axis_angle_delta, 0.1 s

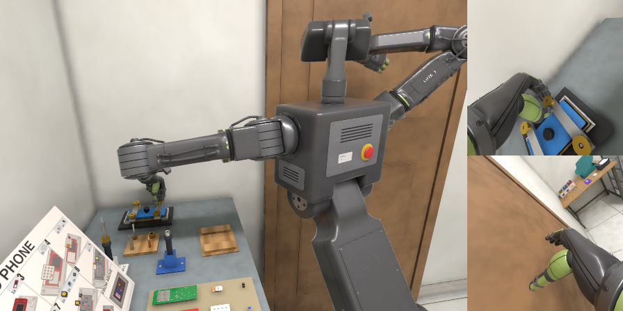R 217 -383 585, 82 -55 -15, -57 -80 -20, 96, tips 15 -12 123, 21 106 124, 4 106 125, -13 107 122, -28 104 102. L 511 408 58, 0 1 -100, -80 60 1, 17, tips 15 -31 124, 24 -65 125, 6 -61 124, -10 -41 58, -22 -41 52. Base. Camera -529 609 578, 84 -45 -32, -48 -88 -2

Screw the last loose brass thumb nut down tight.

right position: 0.0 0.0 0.0; rotation: 0.70 0.65 -0.31 0.1
left position: -0.1 -0.1 -0.1; rotation: 0.00 0.03 -1.00 19.5; gripper: 0.3; thumb: 0.1 -1.6 -0.5; index: -0.1 1.0 -0.3; middle: 0.0 0.7 -0.3; ring: 0.0 -0.1 -0.1; little: 0.0 -0.1 -0.1
base: 0.0 0.0 0.0
